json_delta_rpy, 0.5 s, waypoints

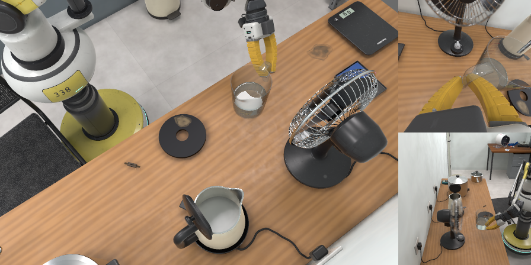R 573 560 151, 65 -20 -73, 7 -94 32, 9. Camera 988 101 1036, -38 17 -91, 56 83 -8

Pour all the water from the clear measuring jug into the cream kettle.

{"arm": {"position": {"x": 64.2, "y": -75.8, "z": 83.2}, "rotation": {"roll": 4.1, "pitch": 1.0, "yaw": 4.9}, "grip": 0.01}}
